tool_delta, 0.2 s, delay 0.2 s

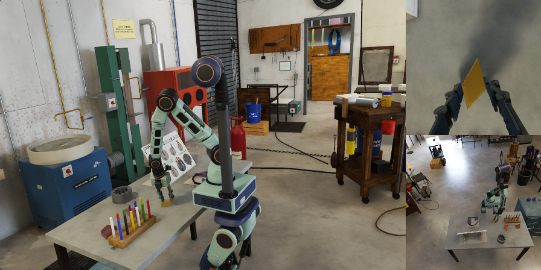R -271 807 1556, 8 95 29, 96 0 -27, 45. Base. Camera 850, -2 28 96, 100 8 0

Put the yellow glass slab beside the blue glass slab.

R553514475505486481489 B500500500
